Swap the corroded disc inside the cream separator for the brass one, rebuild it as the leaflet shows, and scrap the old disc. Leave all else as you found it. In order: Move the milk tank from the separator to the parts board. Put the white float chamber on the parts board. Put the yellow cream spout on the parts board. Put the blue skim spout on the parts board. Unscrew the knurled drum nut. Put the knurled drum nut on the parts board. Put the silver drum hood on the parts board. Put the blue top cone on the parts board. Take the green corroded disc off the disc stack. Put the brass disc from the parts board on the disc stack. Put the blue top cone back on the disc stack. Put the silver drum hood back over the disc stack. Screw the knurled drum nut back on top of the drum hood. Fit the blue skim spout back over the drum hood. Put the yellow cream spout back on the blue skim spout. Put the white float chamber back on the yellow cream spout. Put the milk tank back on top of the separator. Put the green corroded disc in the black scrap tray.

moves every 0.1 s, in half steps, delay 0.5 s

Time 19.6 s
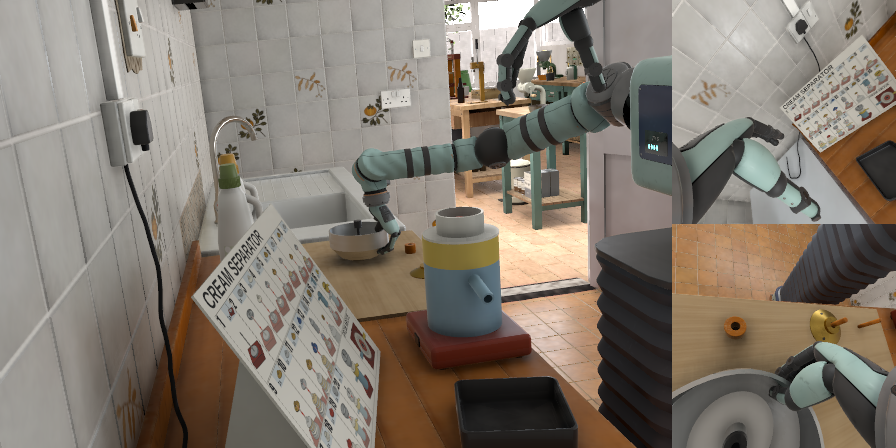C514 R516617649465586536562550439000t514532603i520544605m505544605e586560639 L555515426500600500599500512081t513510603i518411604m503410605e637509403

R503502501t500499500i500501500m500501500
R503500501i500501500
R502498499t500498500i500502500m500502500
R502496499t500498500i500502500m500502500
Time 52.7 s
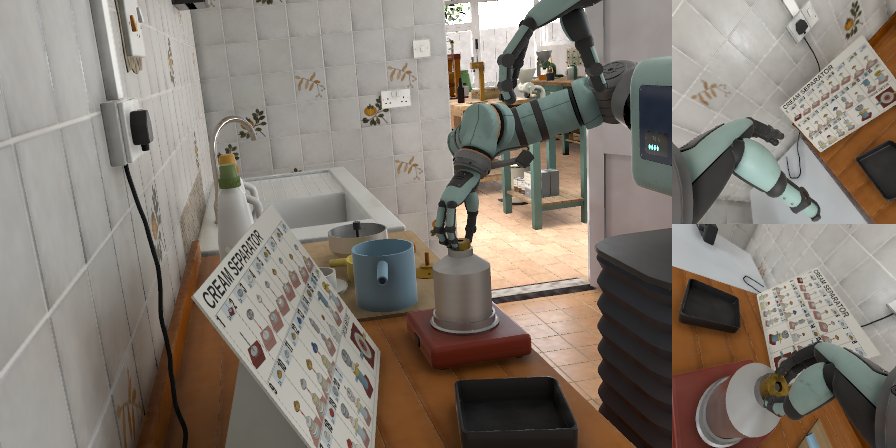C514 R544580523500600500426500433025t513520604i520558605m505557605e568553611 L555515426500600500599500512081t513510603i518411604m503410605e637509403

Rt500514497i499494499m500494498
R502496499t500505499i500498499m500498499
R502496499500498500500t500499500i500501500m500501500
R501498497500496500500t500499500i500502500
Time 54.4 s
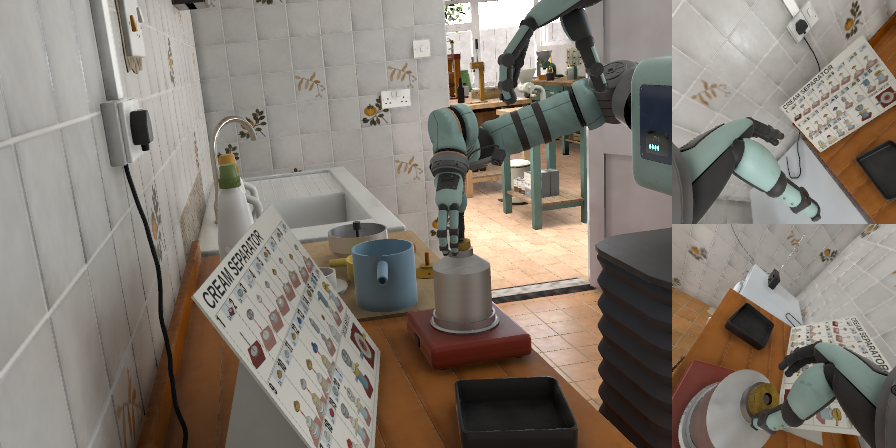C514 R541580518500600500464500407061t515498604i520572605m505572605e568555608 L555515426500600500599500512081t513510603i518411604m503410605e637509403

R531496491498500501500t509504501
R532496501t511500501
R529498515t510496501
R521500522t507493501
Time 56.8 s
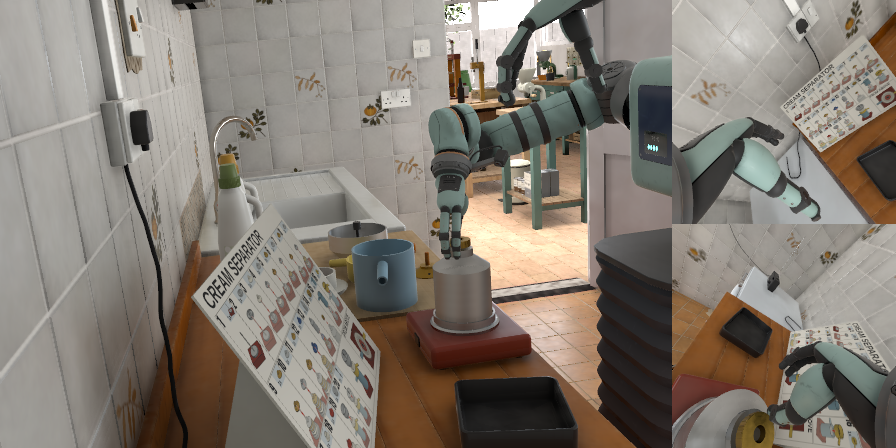C514 R542579511500600500465500406045t507515604i520573605m505573605e567554602 L555515425500600500599500512081t513510603i518411604m503410605e637509403

R489498515
Rt493497499
Rt492500499
Rt492502499
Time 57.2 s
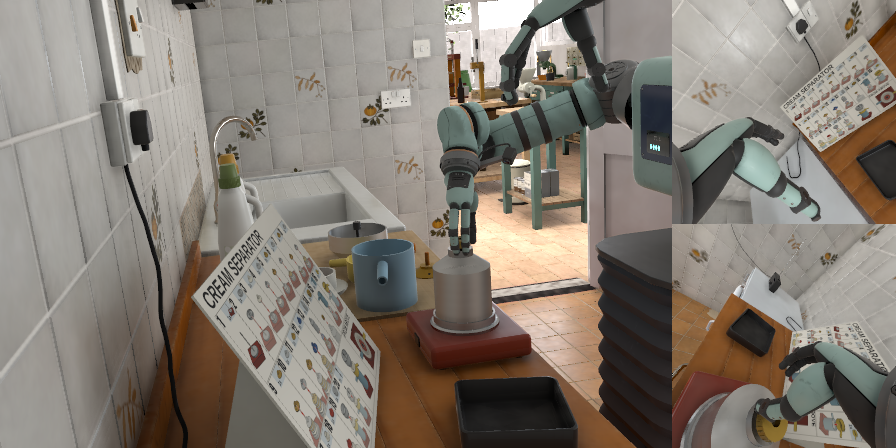C514 R545579515500600499464499407051t520509604i520573605m505573605e568555607 L556515426500600500599500512081t513510603i518411604m503410605e637509403

Rt493504500
R499496503t494505500
R490496502t495506500
R480496499t497507500
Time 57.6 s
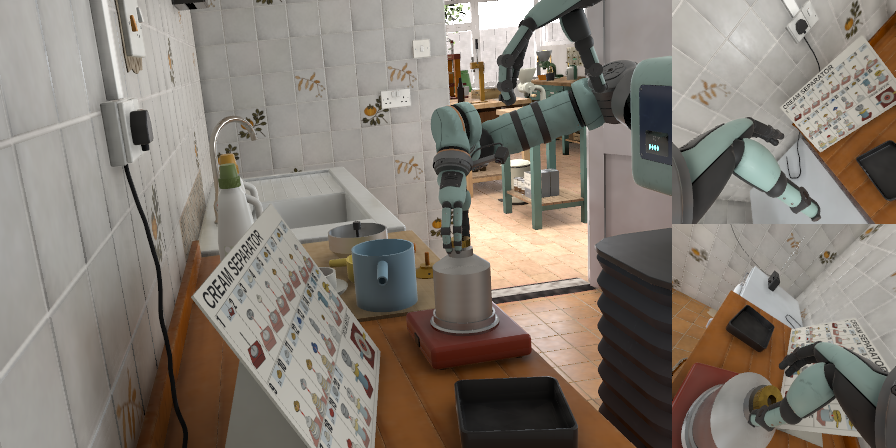C514 R543579518500600499464500407061t518499604i520573605m505573605e568555609 L555515426500600500599500512081t513510603i518411604m503410605e637509403

R479496491t498507500
R484496480t500507501
R493496475t501507501
R503496475t503507501
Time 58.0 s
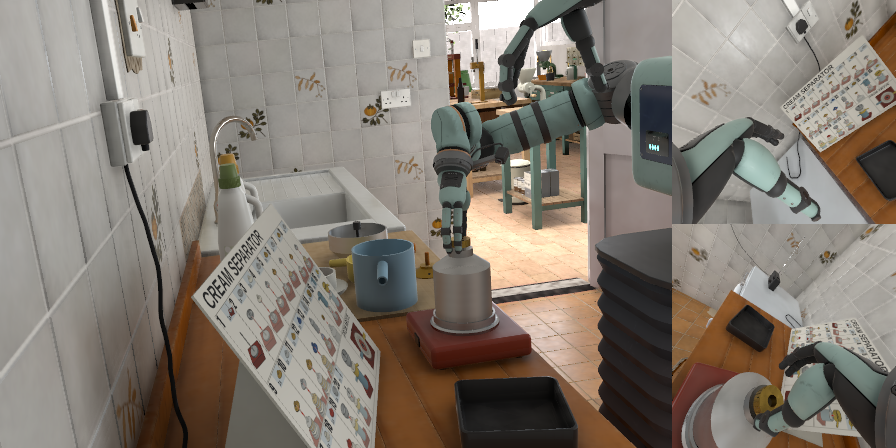C514 R543579518500600500464500407061t512500604i520573605m505573605e568555609 L555515426500600500599500512081t513510603i518411604m503410605e637509403

R517496477t505506501
R525496482t507505501
R529496493t510502501
R533498502t512497501
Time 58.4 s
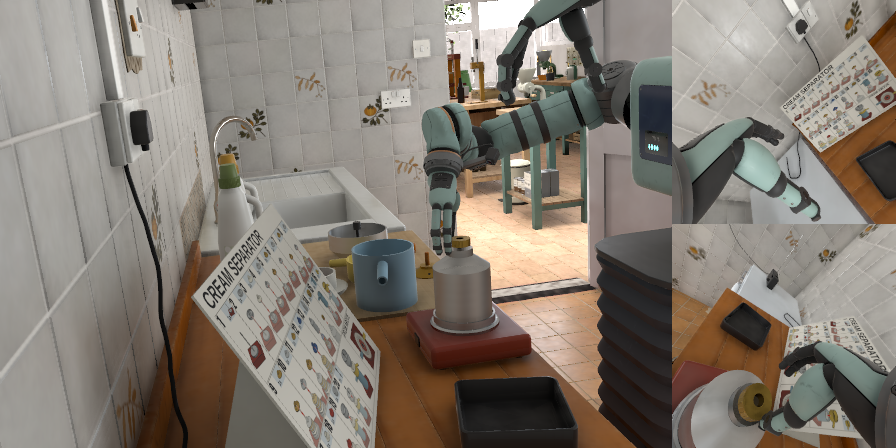C514 R538579517500600500464500407058t508503604i520573605m505573605e567554606 L555515426500600500599500512081t513510603i518411604m503410605e637509403

R529498515t511493500
R522498524t507490500
R509498529t503489500
R497498531t499489500
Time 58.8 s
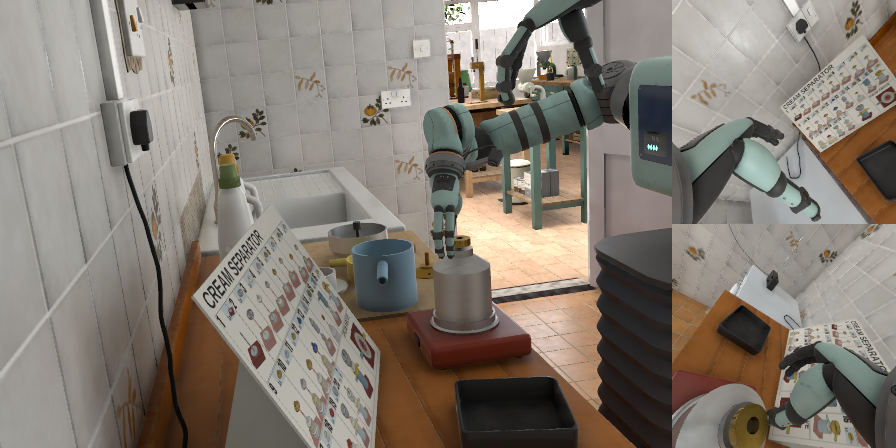C514 R539579512500600500465500406049t505512604i520573605m505573605e566553602 L555515426500600500599500512081t513510603i518411604m503410605e637509403

R486498526t496491499
R484498521500502500500t495493499
R492498529500516500500t493496499e506506517
R501498536500530500500t492499500
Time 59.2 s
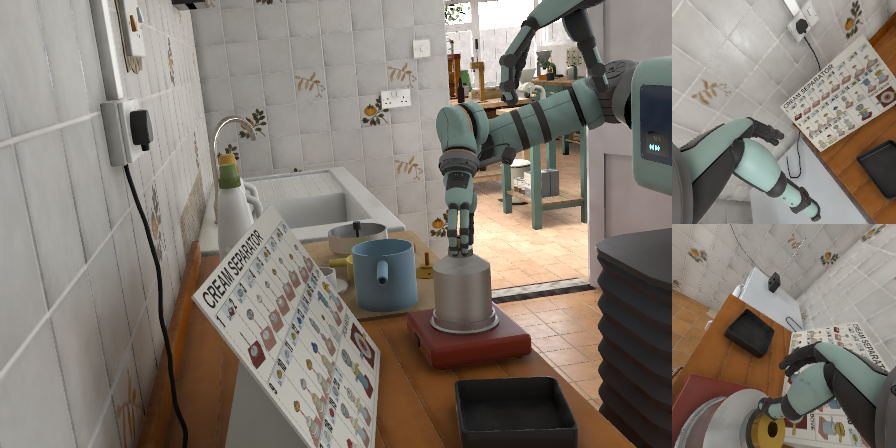C514 R545579513500600500464500407048t518513605i520573605m505573605e567554605 L556515425500600500599500512081t513510603i518411604m503410605e637509403

R509496524500536500500t495503500
R514496508500542500500t498505500i500496500m500497500
R511496502502560499500t500507500i500494500m500495500
R504498500502580499500t500507500
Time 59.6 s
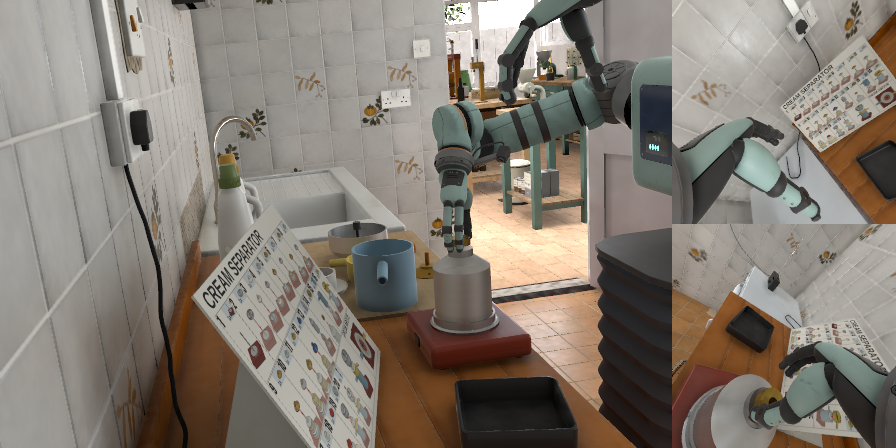C514 R543579518500600499463499407059t520501604i520573605m505573605e568554609 L555515426500600500599500512081t513510603i518411604m503410605e637509404

R502498499500590500500t500507500i500494500m500495500e481472449
R502496499498594501500t500506500i500495500m500495500
R503496501500594500500t500505500i500495500m500495500
R503496503500586500500t500505500i500495500m500495500
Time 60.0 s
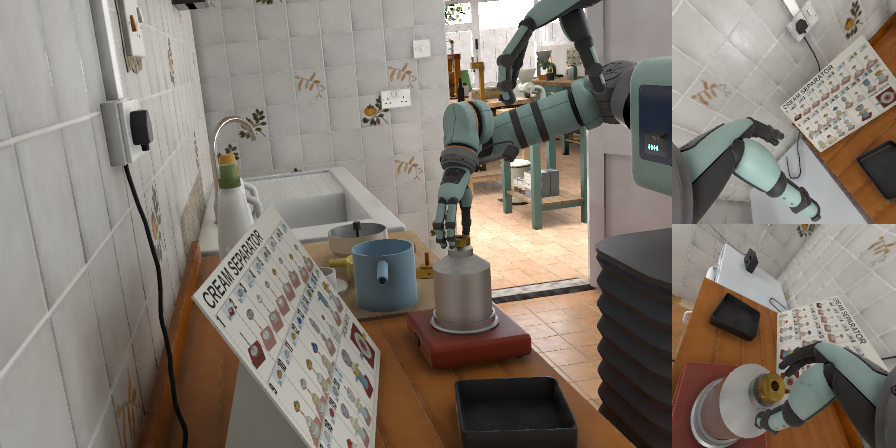C514 R543579523500600499440499420057t512503604i520573605m505572605e569553613 L555515426500600500599500512081t513510603i518411604m503410605e637509403

R501496504501554502500i500496500m500495500
R501496504500520500500t500504500i500496500m500495500
Rt500504500i500496500m500495500
R501498504500500500500i500496500m500495500
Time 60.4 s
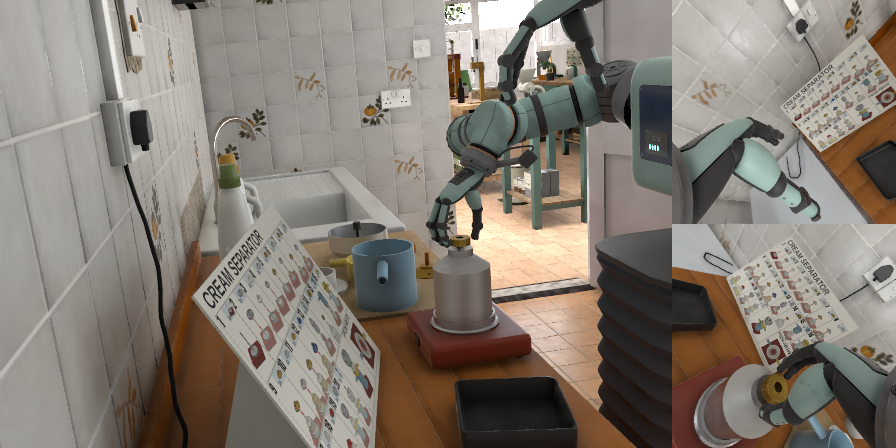C514 R544579523500600500404500473043t513510604i520565605m505566605e565546604 L555515426500600500599500512081t513510603i518411604m503410605e637509403

Rt500499500i500496500m500495500
Ri500496500m500495500
Rt500501500i500501500m500499500
R504498500500494500500t501509499i499498499m500497498
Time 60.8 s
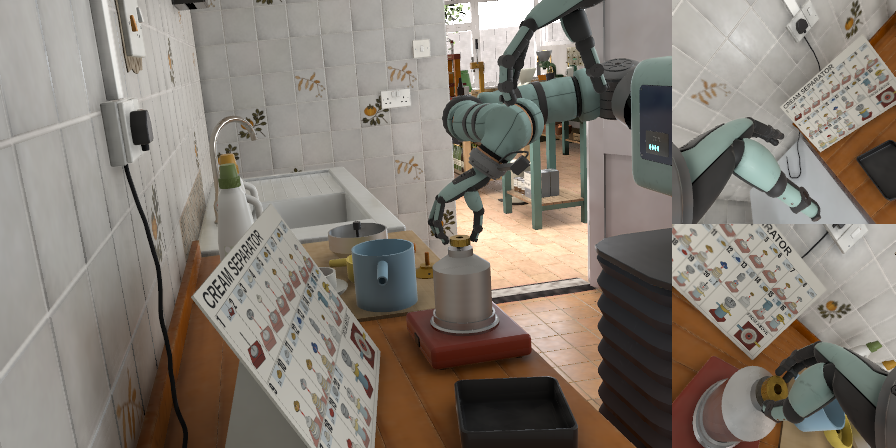C514 R544579523500600500401500514033t513515604i520560605m505560605e562537595 L555515425500600500599500512081t513510603i518411604m503410605e637509403

R504498500499460498500t501517497i499495498m500495497
R504498500499424498500t501520496i499492498m500492497
R503496503498408501500i499492498m500491497
R503496501499404503500t502518496i499491498m500490497
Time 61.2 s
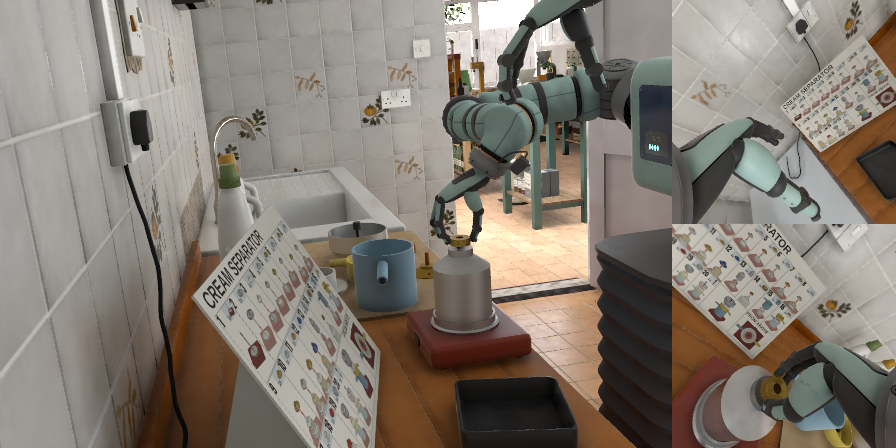C514 R544579523499600500401499514029t513515604i520556605m505556606e562537594 L555515426500600500599500512081t513510603i518411604m503410605e637509403

R503496501499404503500m500489496
R503496501500404500500
R503496501500404500500m500490496e514524520
R503496501498404501500
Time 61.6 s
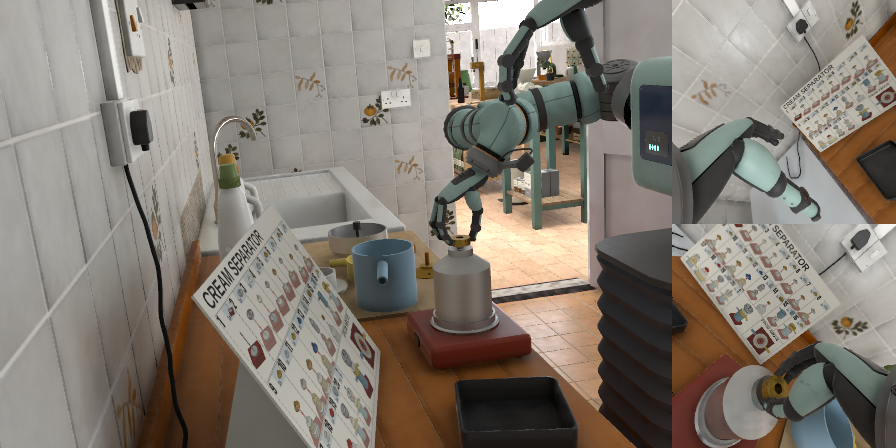C514 R544579522501600500401501485026t512518604i520556605m505556605e564544601 L555515426500600500599500512081t513510603i518411604m503410605e637509403

R503496501498404501500
R503494501500404500500e492504469
R503494503500404500500
R503494503501404502500
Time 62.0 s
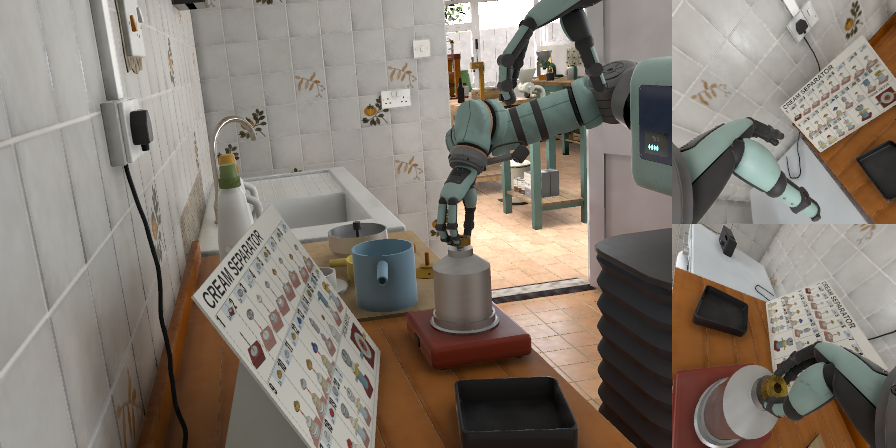C514 R544579522500600501436501423025t513518604i520556605m505556605e568553612 L555515426500600500599500512081t513510603i518411604m503410605e637509403

R505494502501404502500
R505494502500412500500
R503494501498446501500
R503496503500482500500
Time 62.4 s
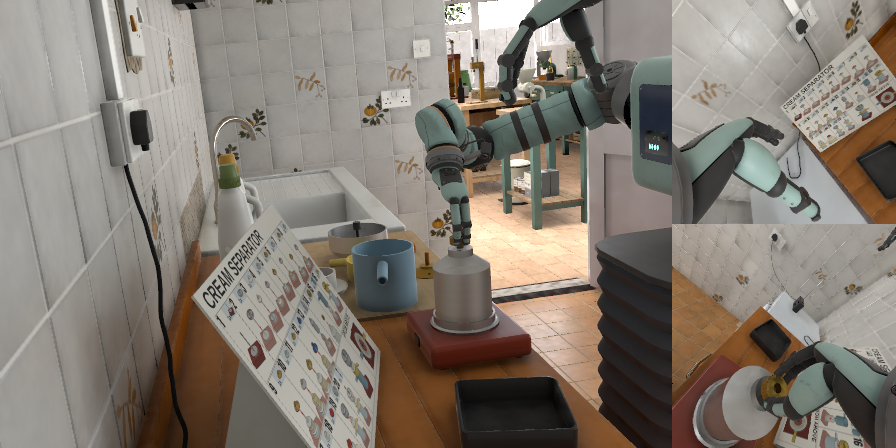C514 R544578522500600500503500400025t513518604i520556605m505556605e568555609 L555515426500600500599500512081t513510603i518411604m503410605e637509403

hold
hold
hold
hold
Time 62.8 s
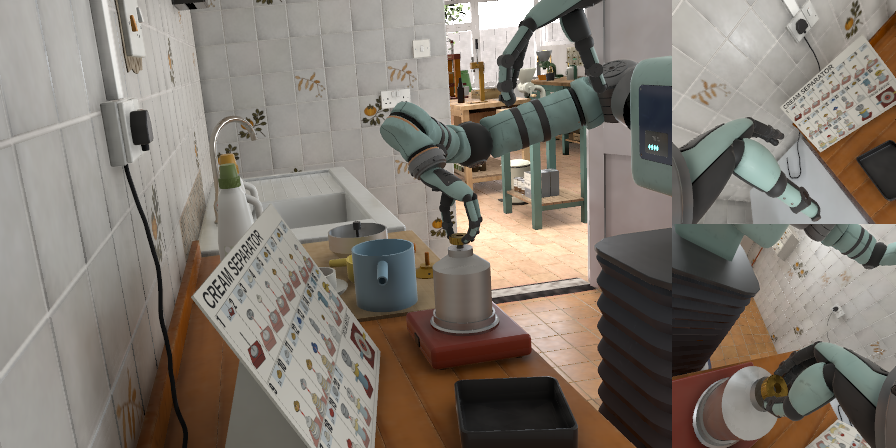C514 R545578522500600500567500426025t513518604i520556605m505556605e565550597 L555515426500600500599500512081t513510603i518411604m503410605e637509403

R501482504
R504468509500504500500
R504472522500512500500
R505482535500518500500
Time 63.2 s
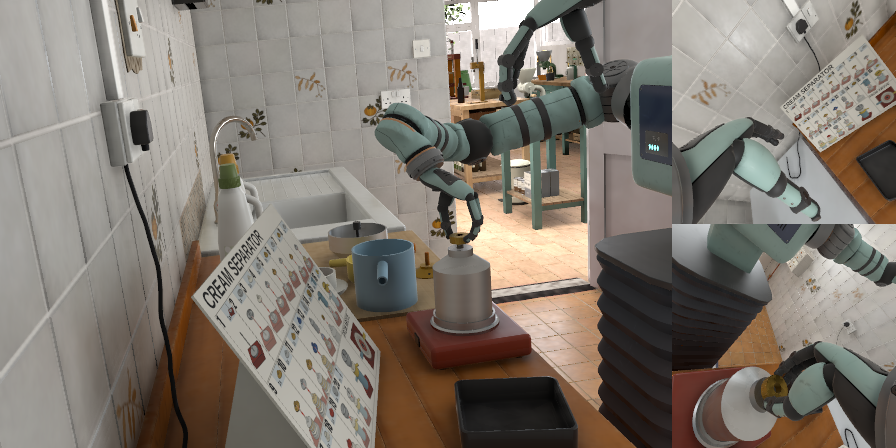C514 R545578522500600500573500432025t513518604i520556605m505556605e564549595 L555515426500600500599500512081t513510603i518411604m503410605e637509403

R504492545498526501500
R505498554500532500500
R506500555500532500500e520518563
R505504554500532500500
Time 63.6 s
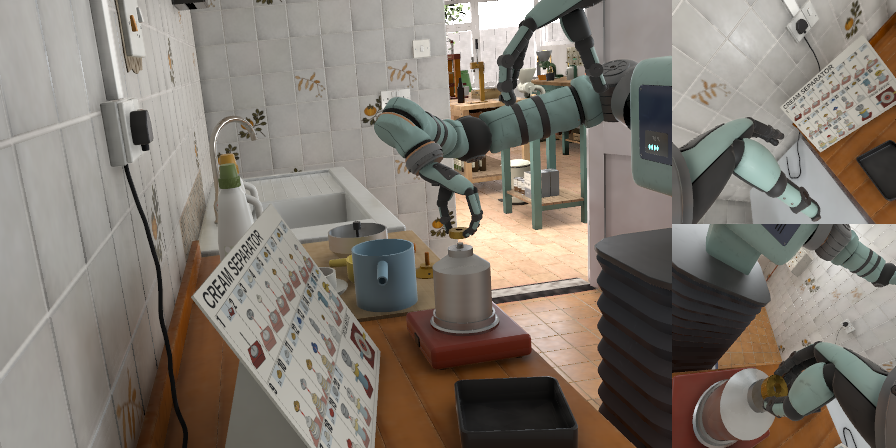C514 R545575523500600500572500431025t513518604i520556605m505556605e564547596 L555515426500600500599500512081t513510603i518411604m503410605e637509403

R505512552500530500500
R504522550499528498500
R505538552499532498500
R505554558502534499500
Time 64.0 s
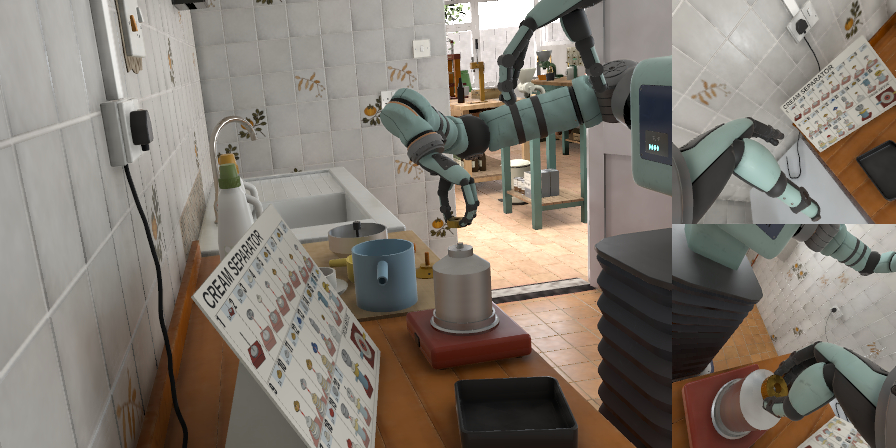C514 R545573532500600500558500418025t513518604i520556605m505556605e566549609 L555515426500600500599500512081t513510603i518411604m503410605e637509403

R504564562502536499500
R505568564500536500500
R507570564500536500500
R506572562500536500500e566542544
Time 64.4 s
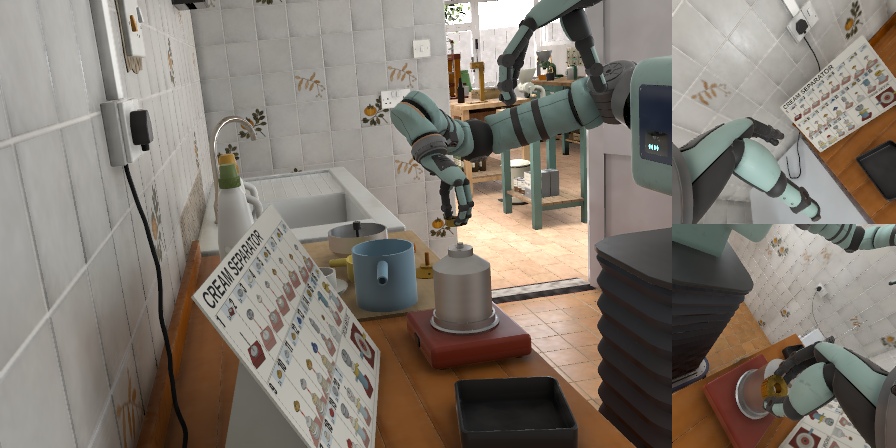C514 R546576543500600500537500407025t513518604i520556605m505556605e572553622 L555515426500600500599500512081t513510603i518411604m503410605e637509403

R506572560500536500500
R505570558502536499500
R505564552502532499500
R504556544500526500500
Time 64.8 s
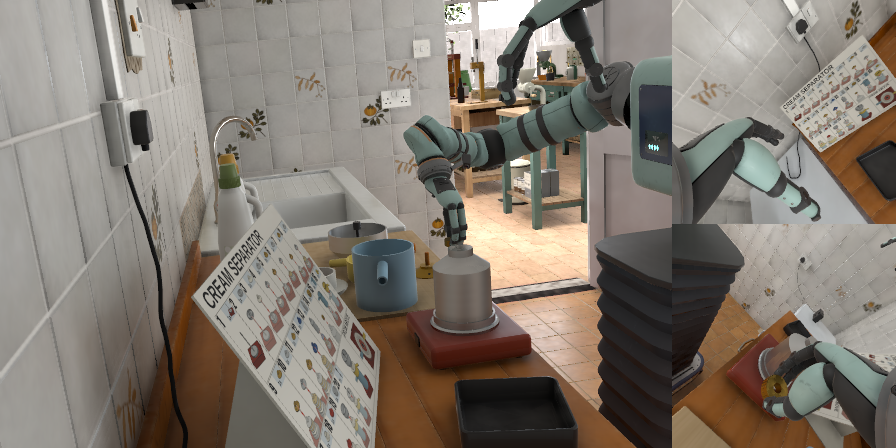C514 R547590556500600500511500401025t513518604i520556605m505556605e584561636 L555515426500600500599500512081t513510603i518411604m503410605e637509403

R502544529501518502500
R502536512
R503528503500502500500
R503522501
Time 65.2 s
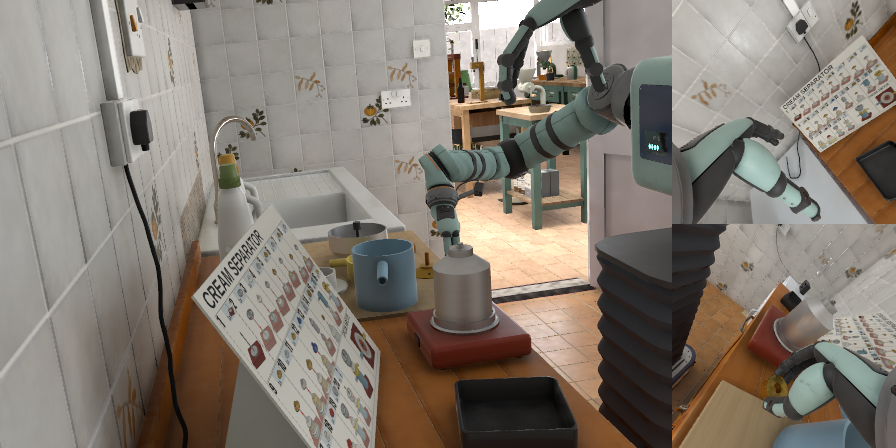C514 R548606569501600500483500401025t513518604i520556605m505556605e598569645 L555515426500600500599500512081t513510603i518411604m503410605e637509403

R502510499
hold
hold
R503502501t501514497i499493499m500493498
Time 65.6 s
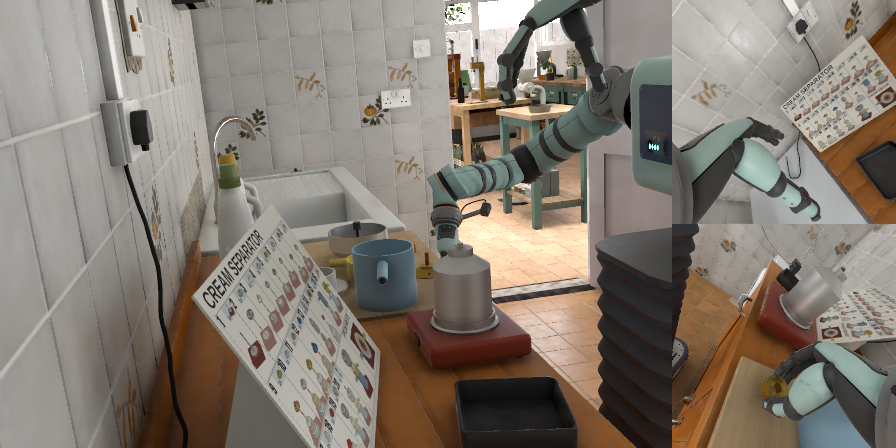C514 R548617576500600500470500405025t513518604i520556605m505556605e606573647 L555515426500600500599500512081t513510603i518411604m503410605e637509403

R503506501t500505499i500498499m500497499
Rt500499500i500501500m500501500
R501496502t500499500i500501500m500501500
R501492502t500498500i500502500m500502500
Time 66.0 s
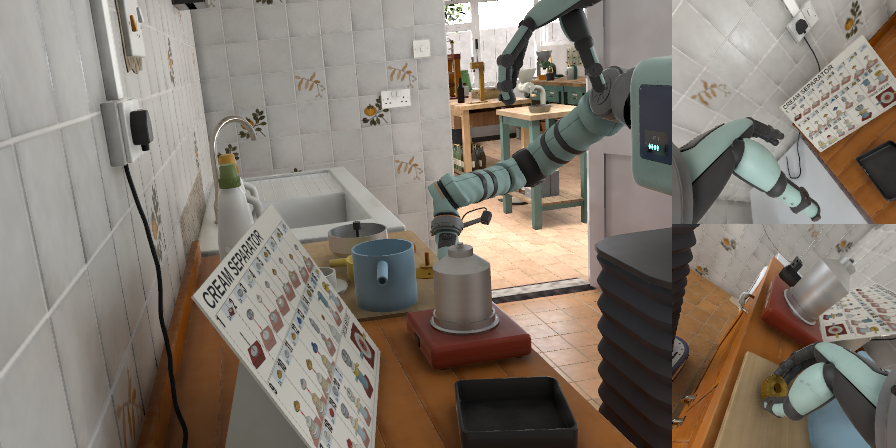C514 R548621576501600500469500405025t513518604i520556605m505556605e607575646 L555515426500600500599500512081t513510603i518411604m503410605e637509403

R502488499t500498500i500503500m500502500
R501474497500502500500t500495500i500507500m500507500
R502458493500504500500t500498500i500504500m500504500e491490504
R500440478501508502500t500494500i500507500m500508500
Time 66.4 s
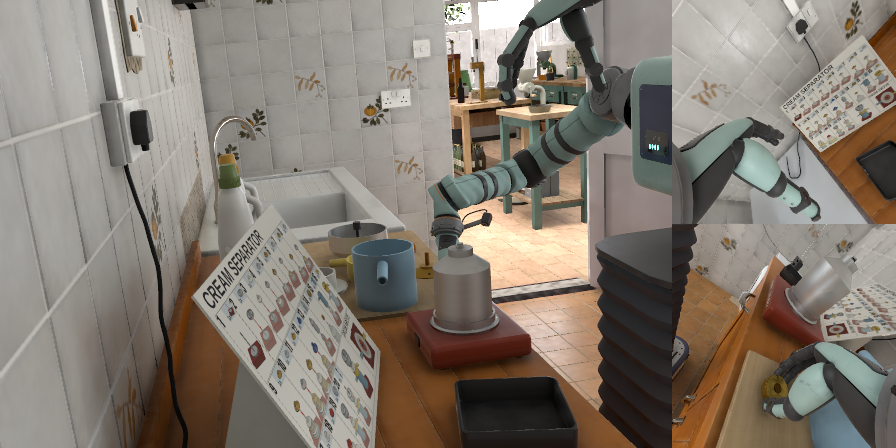C514 R548622576501600500470500405028t513517604i520557605m505557606e607575646 L555515426500600500599500512081t513510603i518411604m503410605e637509403

R500426461500514500500t500491500i500511500m500511500
R500416449500520500500t500493500
R498416443498522501500
R497418441498522501500
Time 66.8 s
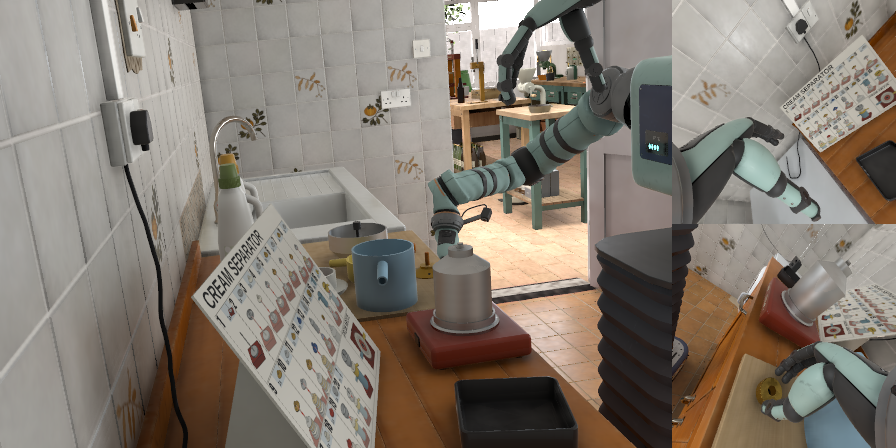C514 R548618575501600500468500405036t513513605i520562605m505562606e606574647 L555515426500600500599500512081t513510603i518411604m503410605e637509403

R499418441500522500500e442474464
R498418439500524500500
R499420436498526501500
R498430428498528501500
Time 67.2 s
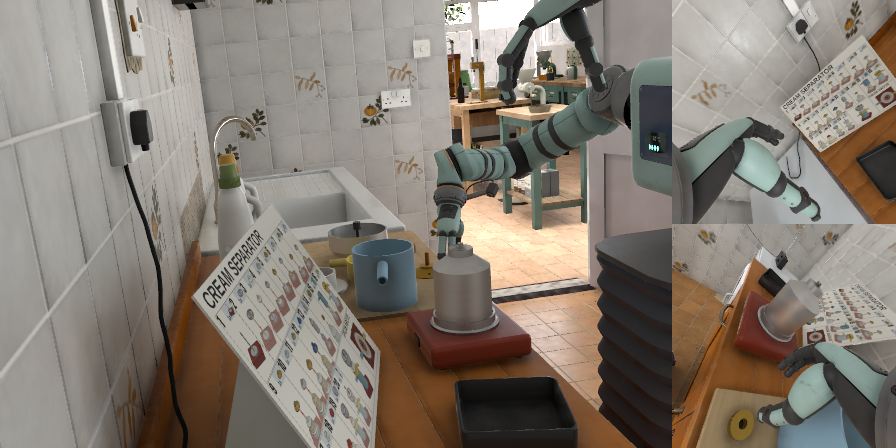C514 R547602566500600501457501410054t513506605i520572606m505572606e600569646 L555515426500600500599500512081t513510603i518411604m503410605e637509404

R498446422497530499500
R496464416497532499500
R497480413500532500500e451482410
R498490426500530500500e464490415
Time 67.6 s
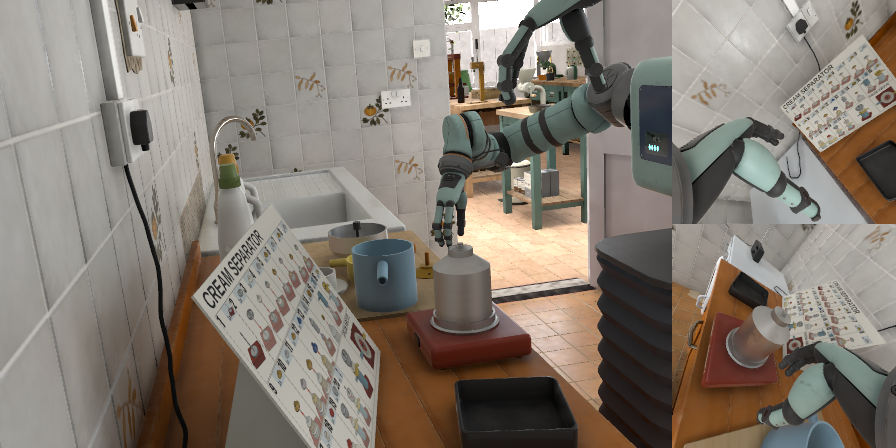C514 R546585553500600501442501419055t513506605i520573605m505573606e587562638 L555515426500600500599500512081t513510603i518411604m503410605e637509404

R500498442498524501500
R501508463498514501500
R503516484498508501500
R503510497
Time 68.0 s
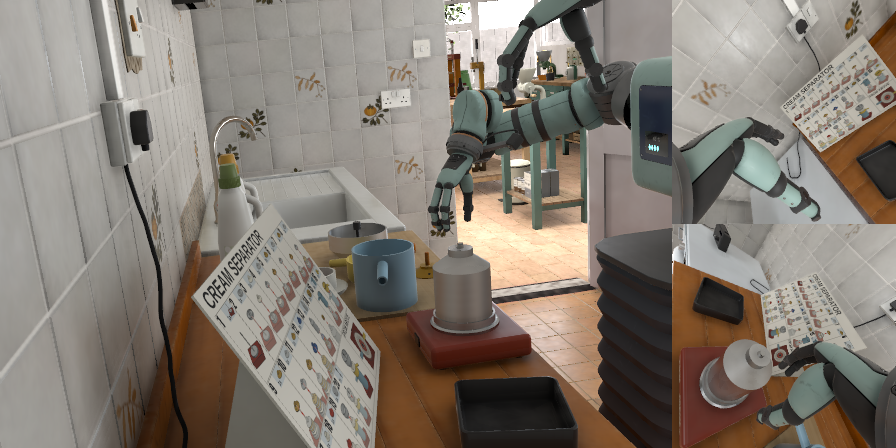C514 R545575535500600500425500434055t513506605i520573605m505573606e573554623 L555515426500600500599500512081t513510603i518411604m503410605e637509404

hold
R501498504
hold
R501500502
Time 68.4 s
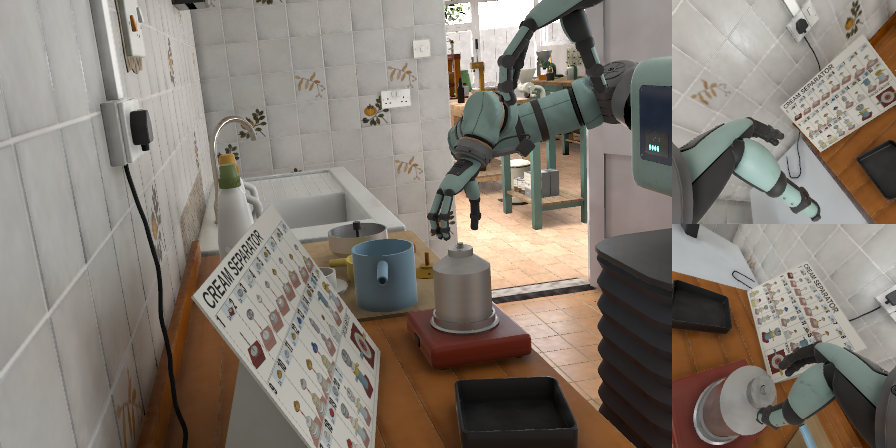C514 R544576523500600500416500446055t513506605i520573605m505573606e567552608 L555515425500600500599500512081t513510603i518411604m503410605e637509403

R501510502
R501522502501498502500t500504500i500498500m500497500
R501526502t500506500i500495500m500495500
R501524504500500500500
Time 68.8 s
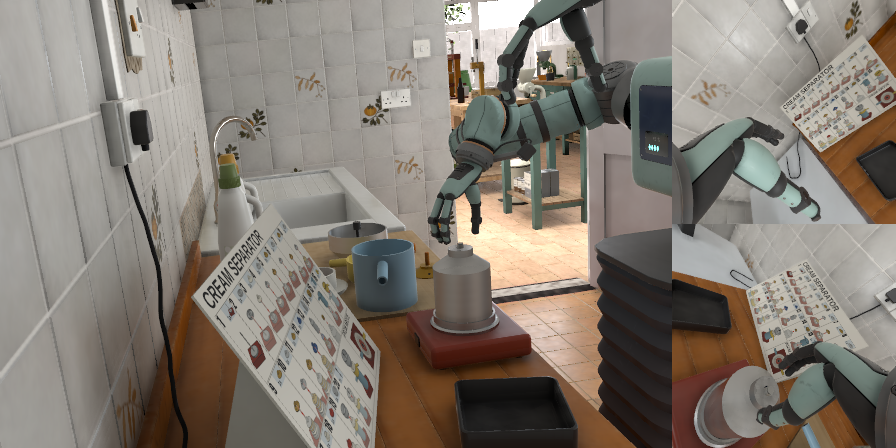C514 R544577523500600500415500447055t513506605i520573605m505573606e567553607 L555515426500600500599500512081t513510603i518411604m503410605e637509403

R503514503t500505500i500495500m500495500
Rt500504500i500495500m500494500
Rt500504500i500495500
Rt500504500i500495500m500494500
